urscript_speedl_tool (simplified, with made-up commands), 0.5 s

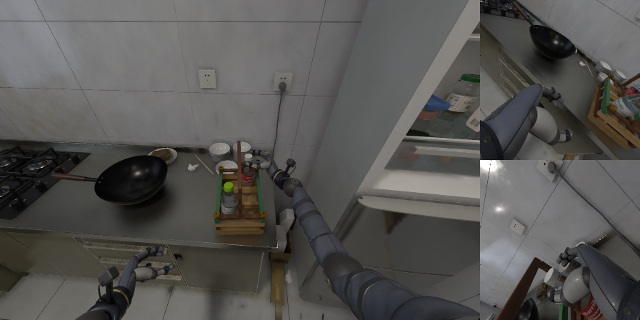R 43 499 633, -96 -1 29, 29 0 96, 56, tips 15 11 124, 23 82 126, 6 83 125, -10 40 66, -22 40 59. L -230 587 249, 67 51 54, 71 -21 -68, 57, tips 15 -11 125, 24 -82 126, 6 -83 126, -10 -40 66, -22 -39 59. Base. Head -13 39. Camera 720, 0 63 78, 100 0 0

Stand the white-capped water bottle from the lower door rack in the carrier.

right: speedl(in_tool([0.090, 0.001, -0.106, 0.00, -0.02, 0.01]), a=5)
right: rq_move(105)
right: set_thumb([0.000, 0.000, 0.000])
right: set_index([0.000, 0.000, 0.000])
right: set_middle([0.000, 0.000, 0.000])
right: set_ring([0.000, 0.000, 0.000])
right: set_little([0.000, 0.000, 0.000])
left: speedl(in_tool([0.000, 0.000, 0.000, 0.00, 0.00, 0.00]), a=5)
left: rq_move(104)
left: set_thumb([0.000, 0.000, 0.000])
left: set_index([0.000, 0.000, 0.000])
left: set_middle([0.000, 0.000, 0.000])
left: set_ring([0.000, 0.000, 0.000])
left: set_little([0.000, 0.000, 0.000])
set_base([0.000, 0.000, 0.000])
set_head([0.00, 0.00])
